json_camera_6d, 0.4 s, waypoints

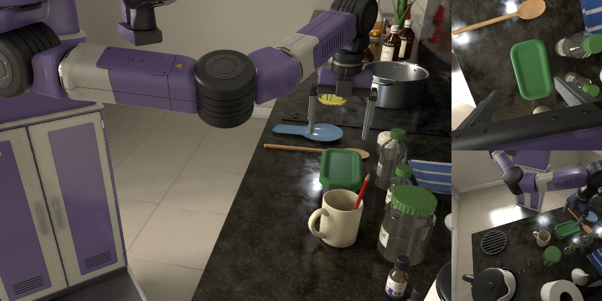R 260 -46 971, 1 87 49, 97 11 -23, 110. Camera 1507, -1 -87 -49
{"arm": {"position": [0.260, -0.046, 0.971], "rotation": [0.254, -0.473, 0.844, 0.967, 0.114, -0.227], "gripper": 0.110}}

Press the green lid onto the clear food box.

{"arm": {"position": [0.247, -0.055, 0.963], "rotation": [0.254, -0.471, 0.845, 0.967, 0.116, -0.225], "gripper": 0.110}}
